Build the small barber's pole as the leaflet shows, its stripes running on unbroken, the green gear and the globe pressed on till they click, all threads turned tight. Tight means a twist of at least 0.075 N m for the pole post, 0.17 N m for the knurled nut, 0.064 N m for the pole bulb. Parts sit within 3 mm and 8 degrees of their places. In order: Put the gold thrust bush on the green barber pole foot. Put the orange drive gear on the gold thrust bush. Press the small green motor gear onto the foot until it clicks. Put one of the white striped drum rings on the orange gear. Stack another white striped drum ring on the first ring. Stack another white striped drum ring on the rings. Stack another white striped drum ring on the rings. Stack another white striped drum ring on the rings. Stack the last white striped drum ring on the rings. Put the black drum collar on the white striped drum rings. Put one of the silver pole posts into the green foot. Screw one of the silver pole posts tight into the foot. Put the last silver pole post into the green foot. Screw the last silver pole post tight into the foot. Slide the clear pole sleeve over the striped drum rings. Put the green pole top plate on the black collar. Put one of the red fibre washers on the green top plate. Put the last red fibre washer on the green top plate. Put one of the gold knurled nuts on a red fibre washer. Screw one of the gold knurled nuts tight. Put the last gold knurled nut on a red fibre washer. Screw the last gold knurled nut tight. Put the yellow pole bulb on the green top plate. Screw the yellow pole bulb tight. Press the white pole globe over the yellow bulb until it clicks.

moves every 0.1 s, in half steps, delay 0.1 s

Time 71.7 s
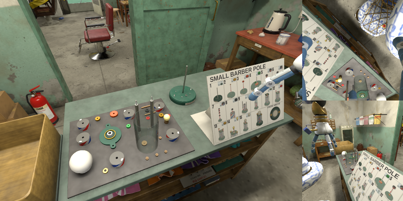C542 R584564319500600501420501440142t500418647i571541647m429541647e577491238

hold
R500494500
R500480500e500482500
R500464500e500464500
R500454500e500456500
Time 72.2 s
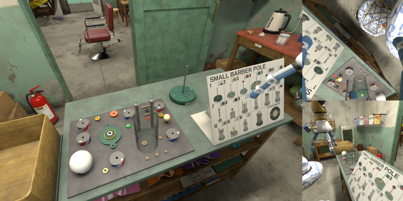C542 R584559319500600501420501440142t500418647i571541647m429541647e577487238

R500450500e500458500
R500454500e500458500
R500464500e500458500
R500480500e499466503
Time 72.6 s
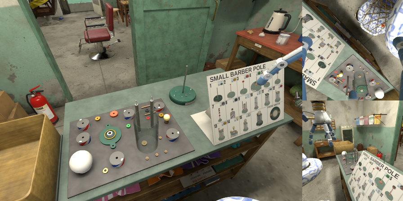C542 R584549319500600501420501440142t500418647i571541647m429541647e577478238

hold
hold
R500500500
hold
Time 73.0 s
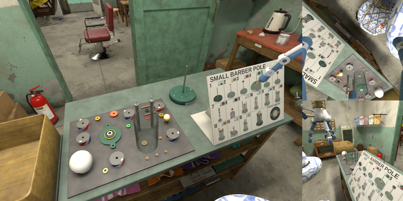C542 R584549319500600501420501440142t500418647i571541647m429541647e577476238

hold
B503500500
B511501500
B522503500
B532504500
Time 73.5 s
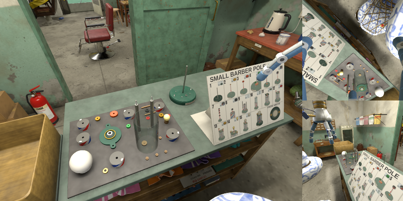C542 R581549322500600501420501440142t500418647i571541647m429541647e574476242

B538505500
B541505500
B540506500
B536505501
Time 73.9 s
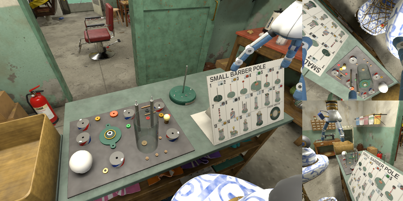C542 R569549335500600501420501440142t500418647i571541647m429541647e562476254

B529504501
B520502500
hold
hold
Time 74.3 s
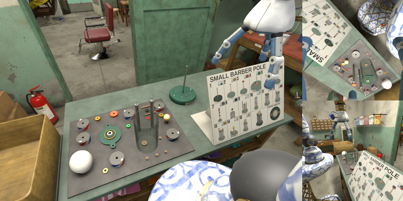C542 R562549342501600500420501440142t500418647i571541647m429541647e555476261

hold
hold
hold
hold
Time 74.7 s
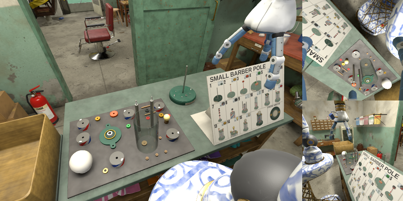C542 R563549342500600501420501440142t500418647i571541647m429541647e556476261

hold
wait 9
Rt500505500i496498500m504498500
R497502499t500510500i491495500m509495500
Rt500512500i490494500m510494500
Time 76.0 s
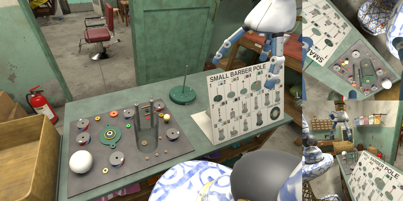C542 R562549341500600501420501440138t500423647i567539647m433539647e556476261

R500500500t500510500i491495500m509495500
Rt500507500i491495500m509495500
Rt500505500i491495500m509495500
Rt500505500i491495500m509495500
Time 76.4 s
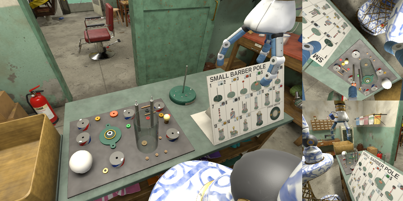C542 R562549341500600501420501440112t500434647i555532647m445532647e556476261

Rt500506500i491495500m509495500
R496500502t500507500i491495500m509494500
R489502508501504497500t500508500i491494500m509494500
R471506518503508496500t500508500i490494499m510494499
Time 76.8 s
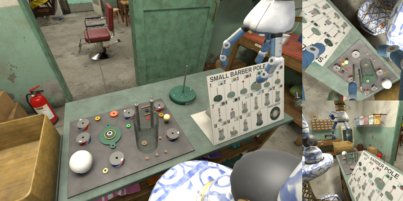C542 R561549342501600501419502441091t500442647i545526647m455526647e555476261

R450510529502512495500t500508500i490494496m510494495
R428516539502518492500t500508500i490494491m511494491
R404526545507524492500t500508500i489494487m511494487
R381536541510526493500t500510496i490495490m510495490
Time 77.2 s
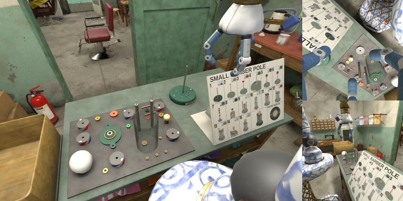C542 R546553350507600503412508452064t500452647i532518639m469518639e549475268

R361546533511530494500t500512491i491495494m509495494
R344556522511532499500t500512488i491495498m508495498
R330566505510534502500t500511489i495497499m505497499
R325576482509534504500t500510493i496497499m504498499
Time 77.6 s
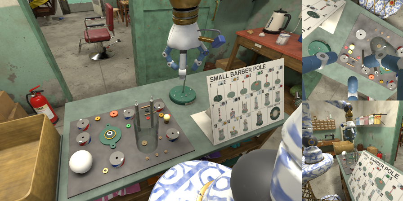C542 R513565354511599508404513475039t500467635i521513633m478512633e537475279

R327582461507534510500t500508497m502499500
R334586439504534512500t500506499e437516536
R349582422500534513500t500505500i499500500e442518531
R368578410496534514500t500496501i495498498m505497498e445518525
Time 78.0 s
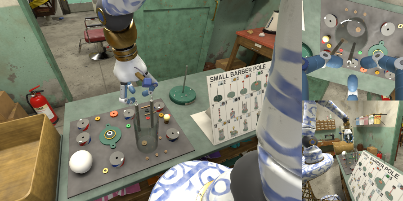C542 R478583341508599508400508500031t500475632i520511632m480511633e523479287

R385570403493530513500t500502500i499500500m501500500e449518518
R407560407492526511500m499500500e456518515
R431550417493522508500i502501501m498501501e464514510
R452536435493516508500e474510507
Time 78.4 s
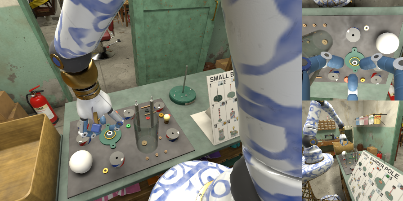C542 R458597321503600503402502520028t500477633i518511632m481511632e512483290

R470522457494510506500e487506505
R486510478497506504500
R496502493
hold
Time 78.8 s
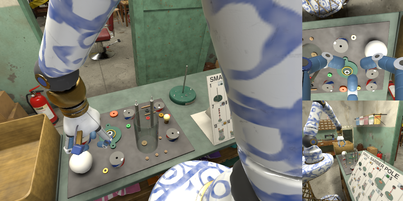C542 R453600315500600501403500526028t500477632i519511632m481511633e510484290

hold
hold
R500518500
R501542497
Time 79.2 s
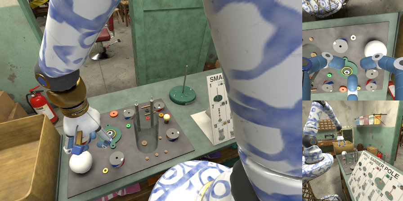C542 R454601315500600500403500525029t500477632i519511632m481511633e509484291

R499572498
R500592500
R500602500
R500598500500500500500
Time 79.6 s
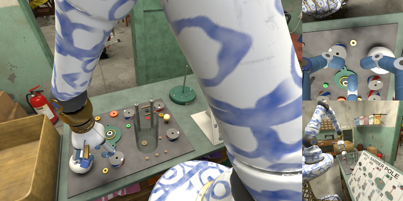C542 R453620315500600500403500526028t500477632i519511632m481511633e499492297

R502594499
R503586501
R502562499
R500538500
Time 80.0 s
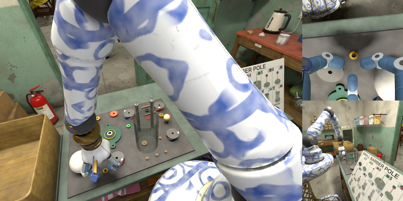C542 R453638315501600499403501526028t500477632i519511632m481511633e488503302

R500518500
hold
hold
hold
hold
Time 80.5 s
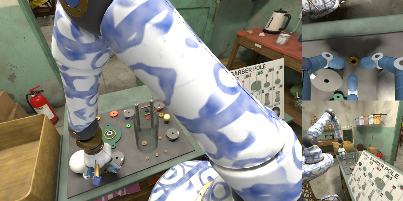C542 R453640314500600500403500526028t500477632i519511632m481511633e487504302

R497506499
R496514497
R498518496
R499516498
R500510500
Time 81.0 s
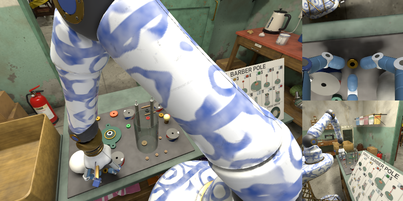C542 R453643314500600500403500526028t500477632i519511632m481511633e484507303

hold
hold
hold
Rt500505500i496497500m504498500
R500502500
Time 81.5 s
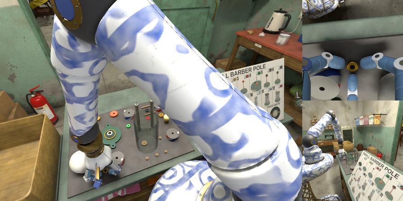C542 R453644314500600500403500526027t500478632i519511633m481511633e484507303

Ri496497500m505498500
Rt500504500i496498500m505497500
Ri496498500m504497500
Rt500504500i496498500m503498500
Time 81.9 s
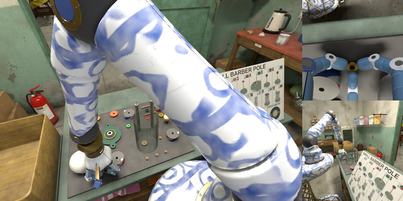C542 R453645314500600500403500526016t500484633i514508633m487508633e484507303

Rt500499499i499500499m501499499
Rt500501498i497498497m504498497
Rt500502498i496497496m505497496
hold
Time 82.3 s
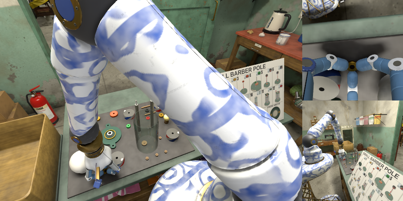C542 R453644314500600500403500526014t500483632i513507632m488507632e484507303

Rt500504499i495497498
hold
R500496500t500504498
R500480500i495497496m505497497
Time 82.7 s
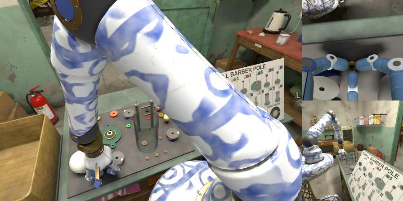C542 R453644314500600500403500526014t500484633i513507633m488507632e484507303

R500456500i495497497m504497498
R501422502
R506394506500504500500
R516384517500508500500t500504497i495497496m505497497
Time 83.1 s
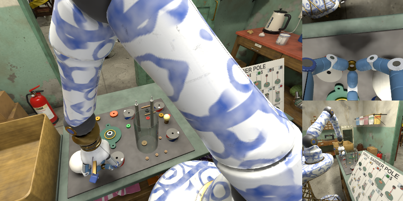C542 R453628315500600500404500527013t500484633i512507633m488507632e494497299

R524384528497514499500i494496495m506497496
R535394545497522499500t500505497m507496496
R547406559499530498500
R561424572499536498500
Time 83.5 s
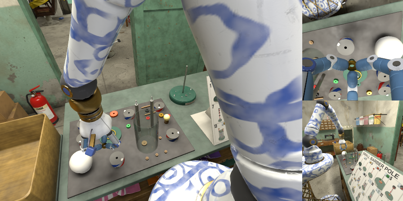C542 R461605324500600500409500541013t500484632i512507632m488507633e510485295

R568440581500540500500
R572456588500544500500
R577468593499546498500
R577476593501546497500
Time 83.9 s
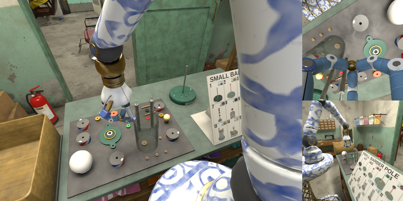C542 R476595343499600499426500568013t500484632i512507632m488507633e520482296

R579480592502548499500
R579480592502546499500i495496496m506497496
R579478594502546499500t500504497m505497496
R579480594502546499500
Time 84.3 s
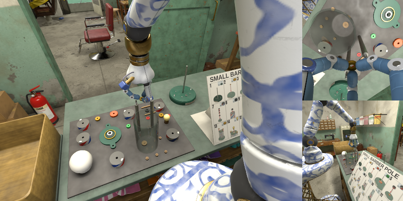C542 R493590363499600499454500589013t500484632i512507632m488507633e523483302

R579480592502548499500i496497497m504497497
R579480592499546498500m505497496
R579478594499546498500m504498497
R577480593502546499500m505497496
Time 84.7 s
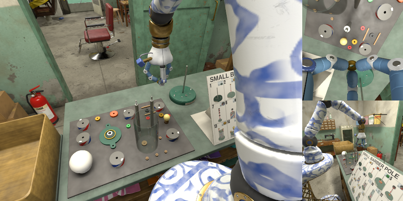C542 R510586384499600499488501599013t500484632i513507632m488507633e525488312

R579480592502546499500t500505497i495496496
R579478594502546499500t500506497i494495496m506496496
R578480595502546499500
R577480593502546499500
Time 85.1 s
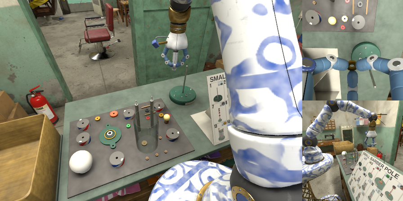C542 R527581404499600499523501597013t500484633i513507633m488507633e528498326

R577484593504548498500t500506496
R570506585504550498500
R559532573502552499500
R538548546502542499500
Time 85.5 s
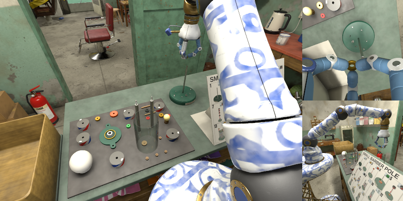C542 R542582422500600499557501582013t500484633i513507633m488507633e535516342

R516552521503528501500
R503534505503516501500
R501514502t500505497i495496496m504496497
Rt500504497i496497497m503497497
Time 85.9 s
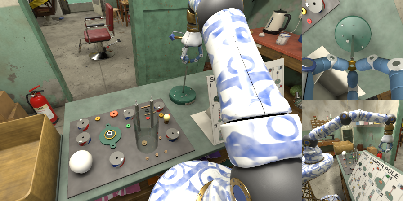C542 R544590425499600500568501573013t500484633i513507633m488507633e536521345

R497500499502500499500
hold
R500500500
hold
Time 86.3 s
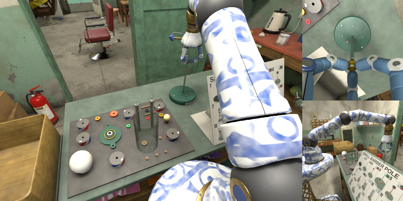C542 R544590425500600500568500573013t500484632i512507633m488507632e535520344

R500504500
R497508499
R497510499
R500512500
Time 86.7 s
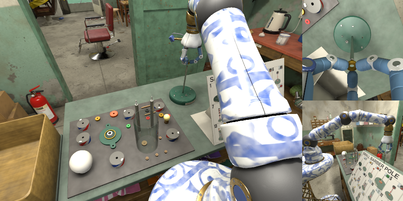C542 R543592425500600500568500573013t500484632i512507633m488507632e535520344

R500512500
R500510500
R500510500
R500510500
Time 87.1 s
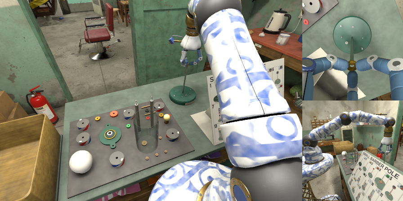C542 R543594425500600500568500573013t500484632i512507633m488507632e535521345

R500510500
R500510500
hold
hold
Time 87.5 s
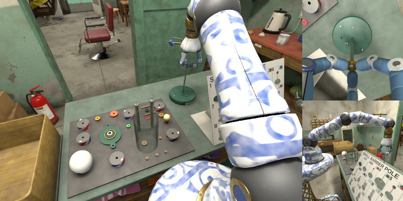C542 R543596425500600500568500573013t500484632i512507633m488507632e535521345

hold
hold
R499518498
R499538498
R500554500
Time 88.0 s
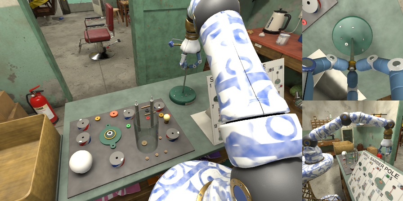C542 R543600425500600500568500573013t500484632i512507633m488507632e535522345

R502558499
R502548499
R500532500
R500516500
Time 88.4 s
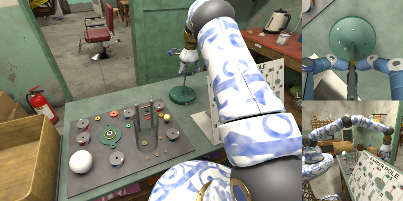C542 R543611425500600500568500573013t500484632i512507633m487506632e534526347

hold
hold
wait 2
Rt500495502i496496497m504498498
Rt500494503
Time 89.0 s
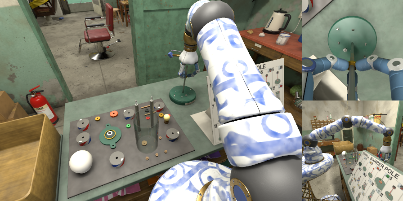C542 R543611425500600500568500573014t500483632i513507632m488506632e534526347

Rt500494503
Rt500495502i496498497
R499500498t500498500
hold
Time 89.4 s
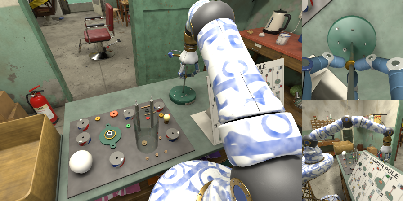C542 R544611425500600501568500573017t500477635i512505632m488506632e534526347

hold
hold
hold
R499504498510500490500
R499510498522500477500
